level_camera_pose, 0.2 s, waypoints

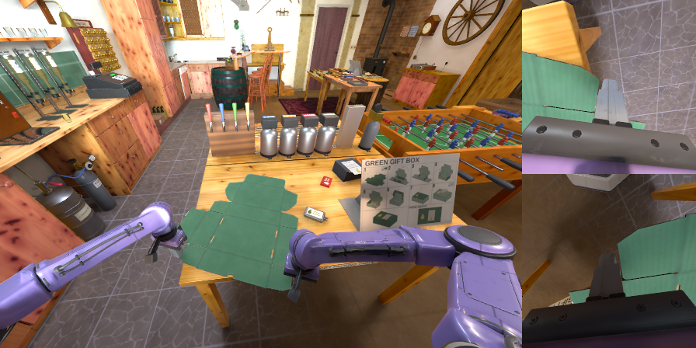R 118 632 228, 0 100 0, -97 0 25, 0. L -308 628 322, 0 100 -1, -97 0 25, 0. Base. Camera 639, 0 63 78, 100 0 0
R529658307500600500403500525000 L423657330500600499403500525000 B500500500

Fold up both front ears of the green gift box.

R528658307499600500403500525000 L426657330500600500403500525000
